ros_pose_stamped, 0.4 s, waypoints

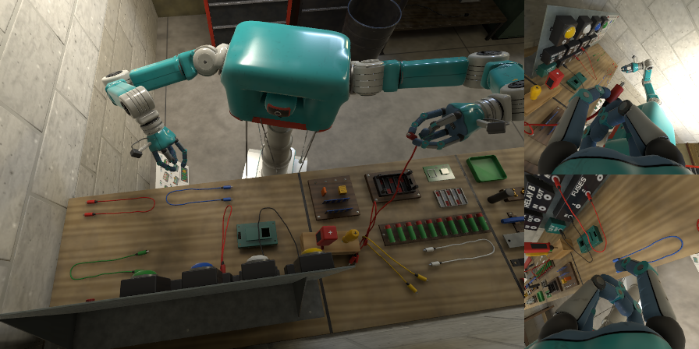R 432 -281 1109, 43 43 -79, -73 -35 -59, 0, tips 0 22 80, 15 0 123, 0 -7 98, -15 0 123. L 371 321 1353, 37 -87 -32, 12 -29 95, 0, tips 0 -22 80, 12 0 123, 0 8 98, -10 0 122. Base. Camera 755 34 1860, -41 -6 -91, -17 98 1
right_pose: {position: {x: 0.4315, y: -0.2808, z: 1.1095}, orientation: {x: -0.817, y: 0.478, z: -0.080, w: 0.312}}
right_gripper: {position: 0.0000}
right_thumb: {thumb_x: 0.0000, thumb_y: 0.0222, thumb_z: 0.0800}
right_index: {index_x: 0.0155, index_y: 0.0000, index_z: 0.1233}
right_middle: {middle_x: 0.0000, middle_y: -0.0073, middle_z: 0.0984}
right_ring: {ring_x: -0.0151, ring_y: 0.0000, ring_z: 0.1230}
left_pose: {position: {x: 0.3706, y: 0.3205, z: 1.3534}, orientation: {x: 0.795, y: 0.161, z: 0.119, w: 0.573}}
left_gripper: {position: 0.0000}
left_thumb: {thumb_x: 0.0000, thumb_y: -0.0219, thumb_z: 0.0799}
left_index: {index_x: 0.0115, index_y: 0.0000, index_z: 0.1232}
left_middle: {middle_x: 0.0000, middle_y: 0.0077, middle_z: 0.0983}
left_ring: {ring_x: -0.0103, ring_y: 0.0000, ring_z: 0.1223}
base: {forward: 0.0000, left: 0.0000, turn_left: 0.000}

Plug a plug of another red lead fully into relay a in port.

right_pose: {position: {x: 0.4318, y: -0.2809, z: 1.1093}, orientation: {x: -0.816, y: 0.479, z: -0.078, w: 0.315}}
right_thumb: {thumb_x: 0.0000, thumb_y: 0.0236, thumb_z: 0.0854}
right_index: {index_x: 0.0154, index_y: 0.0000, index_z: 0.1233}
right_middle: {middle_x: 0.0000, middle_y: -0.0173, middle_z: 0.0872}
right_ring: {ring_x: -0.0143, ring_y: 0.0000, ring_z: 0.1227}
left_pose: {position: {x: 0.3832, y: 0.3187, z: 1.3966}, orientation: {x: 0.795, y: 0.163, z: 0.121, w: 0.572}}
left_thumb: {thumb_x: 0.0000, thumb_y: -0.0234, thumb_z: 0.0851}
left_index: {index_x: -0.0014, index_y: 0.0000, index_z: 0.1164}
left_middle: {middle_x: 0.0000, middle_y: 0.0161, middle_z: 0.0882}
left_ring: {ring_x: 0.0052, ring_y: 0.0000, ring_z: 0.1136}
base: {forward: 0.0003, left: 0.0000, turn_left: 0.000}
